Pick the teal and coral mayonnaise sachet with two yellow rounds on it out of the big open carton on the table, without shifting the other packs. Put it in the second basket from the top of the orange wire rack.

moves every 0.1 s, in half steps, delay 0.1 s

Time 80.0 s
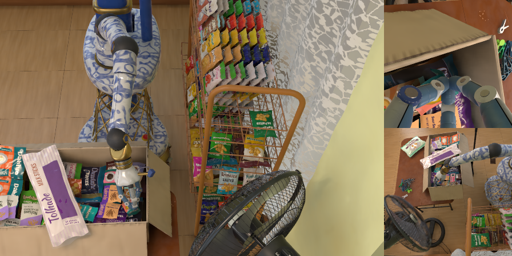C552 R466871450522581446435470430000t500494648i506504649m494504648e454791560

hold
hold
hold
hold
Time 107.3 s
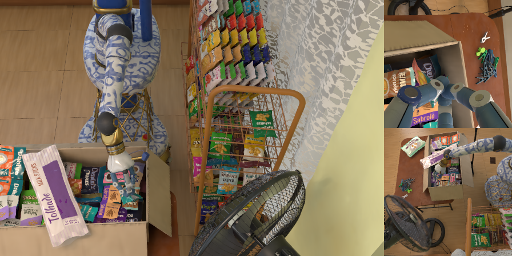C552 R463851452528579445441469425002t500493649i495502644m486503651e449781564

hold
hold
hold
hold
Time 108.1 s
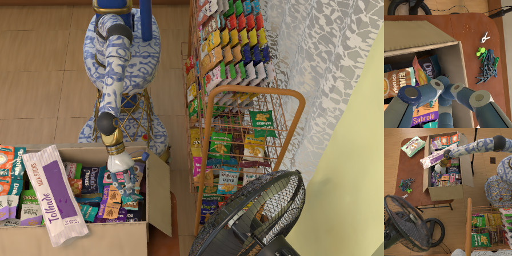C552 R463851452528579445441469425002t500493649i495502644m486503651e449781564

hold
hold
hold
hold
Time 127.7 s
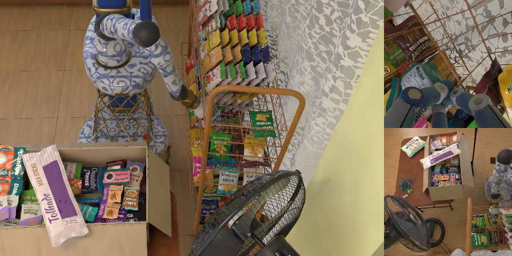C552 R549903574573568502537462416003t500500645i489504641m484493649e472785574

hold
hold
hold
hold
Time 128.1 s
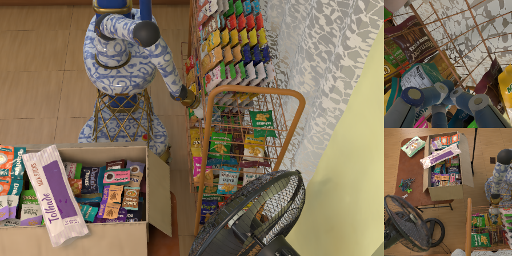C552 R549903574573568502537462416003t500500645i489504641m484493649e472785574

hold
hold
hold
hold
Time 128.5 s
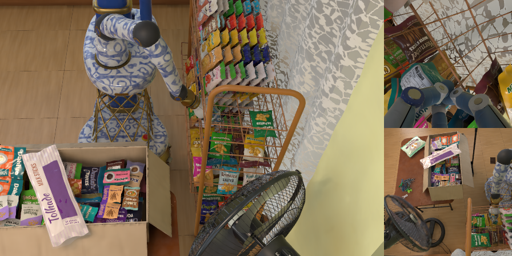C552 R549903574573568502537462416003t500500645i489504641m485493649e472785574

hold
hold
hold
hold
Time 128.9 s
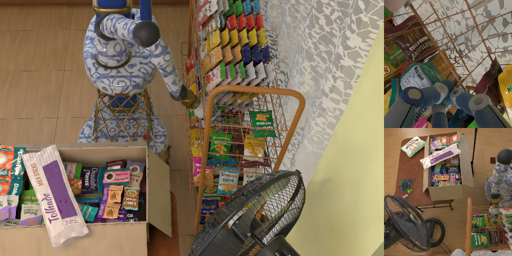C552 R549903574573568502537462416003t500500645i489504641m485493649e472785574

hold
hold
hold
hold
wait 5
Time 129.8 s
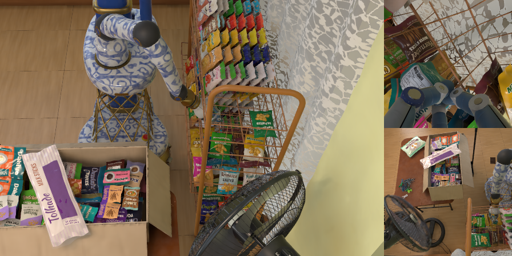C552 R549903574573568502537462416003t500500645i489504641m485493649e472785574

hold
hold
hold
hold
hold
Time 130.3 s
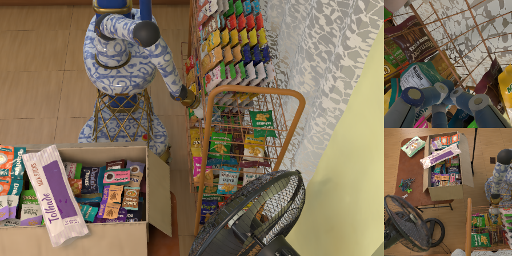C552 R549903574573568502537462416003t500500645i489504641m486492648e472785574

hold
hold
hold
hold
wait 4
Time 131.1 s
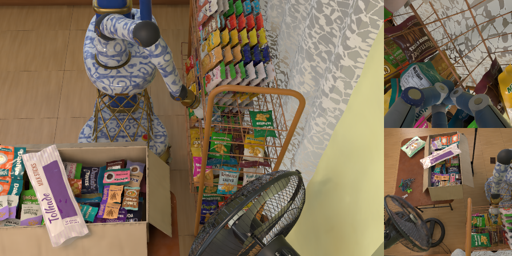C552 R549903574573568502537462416003t500500645i489504641m486492648e472785574

hold
hold
hold
hold
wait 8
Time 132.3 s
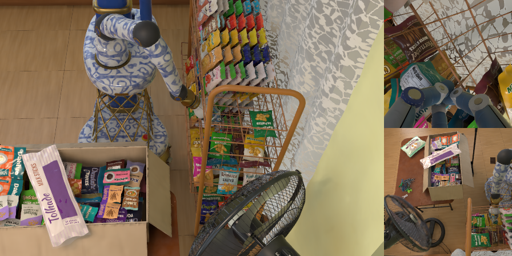C552 R549903574573568502537462416003t500500645i489504641m486492648e472785574

hold
hold
hold
hold
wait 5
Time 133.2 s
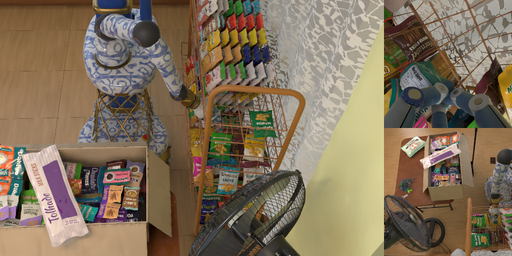C552 R549903574573568502537462416003t500500645i489504641m486492648e472785574

hold
R500498496496508498500
R500496492492516496500
R500494490490520496500
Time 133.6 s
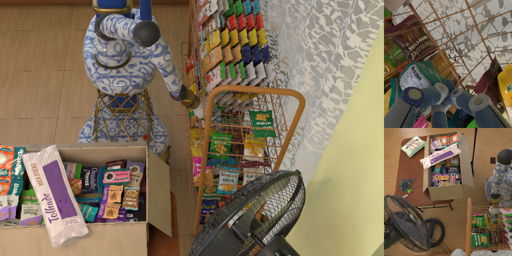C552 R549902573574567498534460415003t500501645i489504641m486492648e475784577

R500494488488522496500
R500494488488524496500e544492551
R498496488488524496500e571494590
R496498488488520498500e596500639
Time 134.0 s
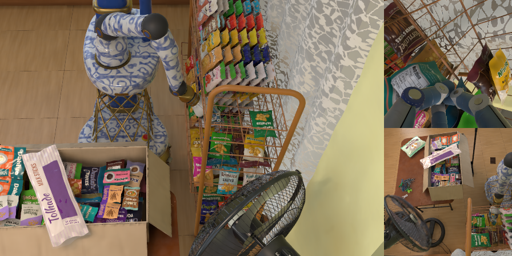C552 R549901570575564483521454414003t500501645i489504641m487491648e481783583

R498498490490516498500e608524681
R504488492492512496500e592538683
R508484496494508496500e548528618
hold
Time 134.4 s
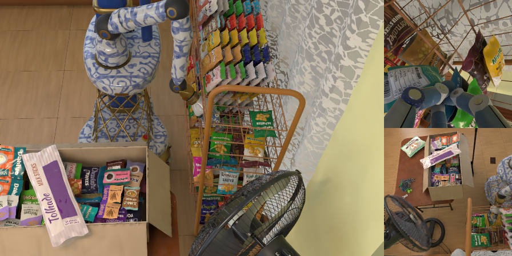C552 R548901568573562472510449415003t500501645i488504641m488490647e500787615

R500500498498502500500
hold
hold
hold
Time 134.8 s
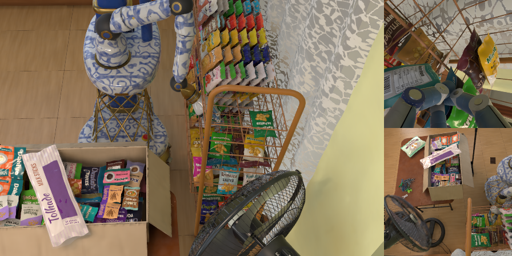C552 R549900568573561470509448415004t500502645i488505641m489489646e502788620

hold
Rt500501499i503496501m514504496
Rt500493501i511500504m505508499
Rt500483502i522506505m492515502
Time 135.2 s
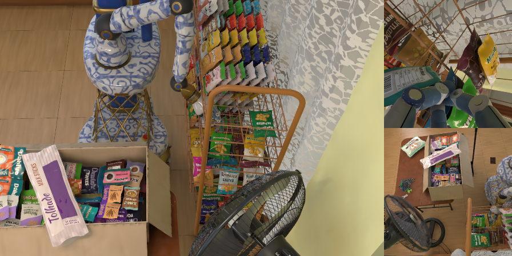C552 R549900568573561470509447415003t500501645i487505641m494487644e502788620

Rt500477504i526509506m486519503
Rt500479503i526509507m485522504
Rt500485501i518502504m488518503
Rt500497499m498509501
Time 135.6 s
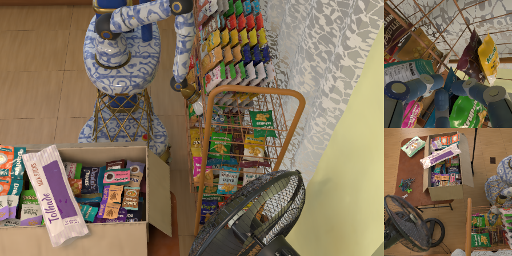C552 R549900568573561470509447415018t500482647i509512645m483502646e502788620

Rm502504500
Rt500502500
hold
Rm501499500
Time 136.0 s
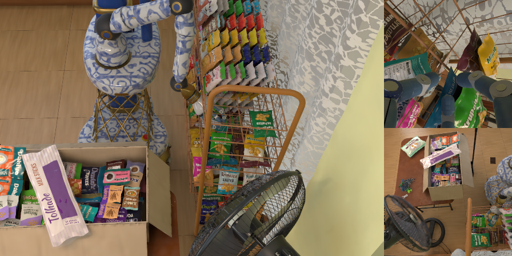C552 R549900568573561470509447415026t500479646i518511647m481511646e502788620

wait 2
R500494502500494494500
R500490506498488490500
R498488508498484486500
R498488506498482486500
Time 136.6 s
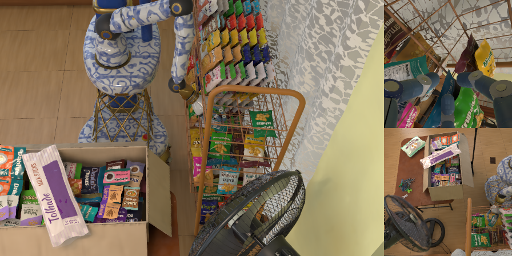C552 R549898569579556474511446417026t500479646i518511647m481510646e503789618

R498488506498482486500
R500486506500484484500
R500486508501484482500
R498486506501484480500
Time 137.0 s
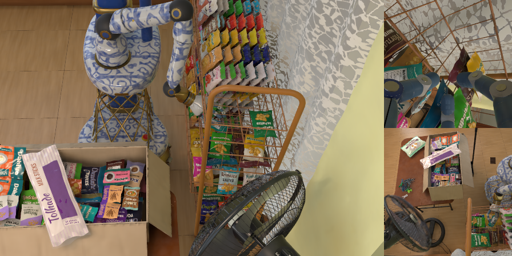C552 R549895571586548483515444418026t500479646i518511647m481510646e503791614

R496486504501486478500
R496486504501488476500
R496486504501488476500
R496486504503488476500
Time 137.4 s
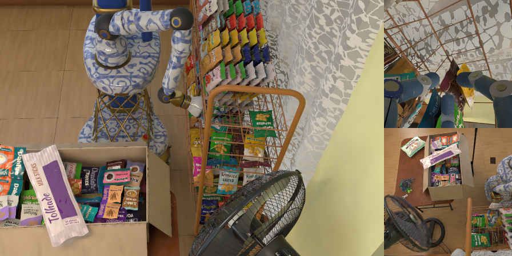C552 R548892572595531493513442420026t500479646i518511647m481510646e503798606

R494486504503488476500e495528458
R488488504505488478500e486522446
R472488501511490482500e476512437
R454492501516490488500e466508429
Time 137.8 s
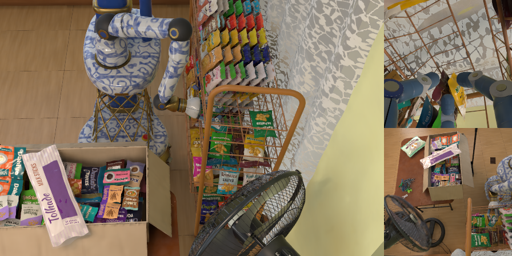C552 R546889573598518500511442419026t500479646i518511647m481510646e502802599

R442494500518492493500e456504425
R434492498518492495500e444500420
R430486498516492498500e438486428
R424480496510492504500e432470438
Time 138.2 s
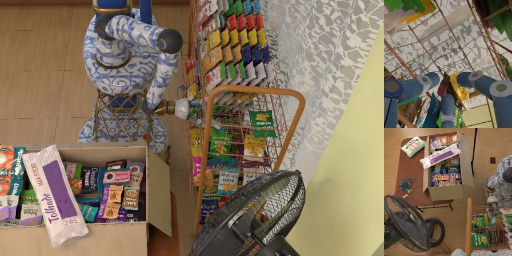C552 R534887573599512507512452413026t500479646i518511647m481510646e493802583

R418476495504494510500e426454450
R414470495500494512500e437448470
R422472496500494512500
R438478496500494512500
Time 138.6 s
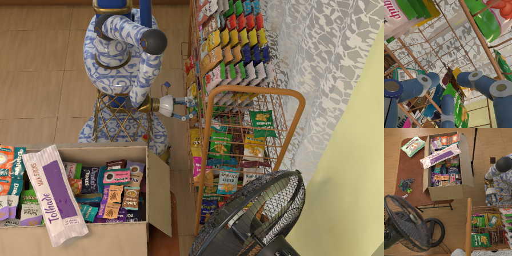C552 R517882572598518511518455412026t500479646i518511647m481510646e479794573

R464488497
hold
hold
R500500500
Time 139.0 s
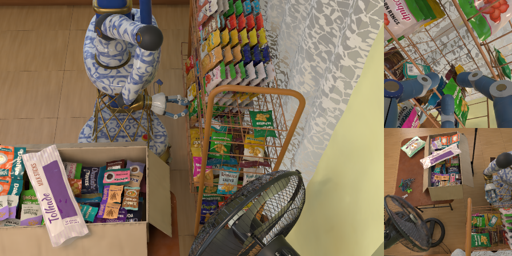C552 R510880572597522513521456413026t500479646i518511647m481510646e475789573

hold
hold
hold
hold
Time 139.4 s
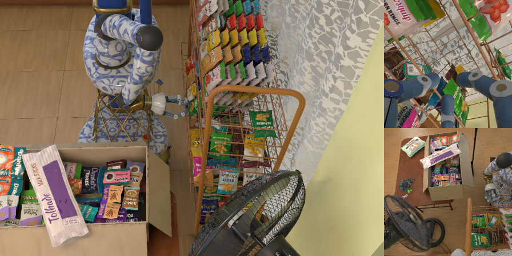C552 R510880572597522513522456413026t500479646i518511647m481510646e475789573

hold
hold
